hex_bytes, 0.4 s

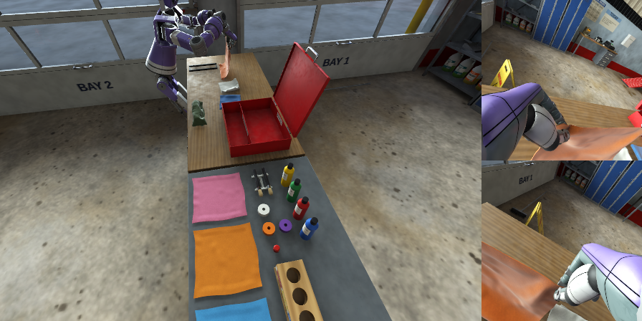R -94 628 1673, -22 97 7, 96 20 17, 0, tips 14 42 125, 17 51 126, 6 45 63, -11 43 56. L -144 629 1947, 4 53 -85, -96 -20 -18, 0, tips 15 -41 123, 18 -54 124, 6 -45 63, -10 -43 55. Base. Camera 1734, -1 76 64, 100 2 0

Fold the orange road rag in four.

7E99828E7800800800FF780080080080080080080080080080080080073F681882800800800FF7800800800800800800800800800800800800800800800
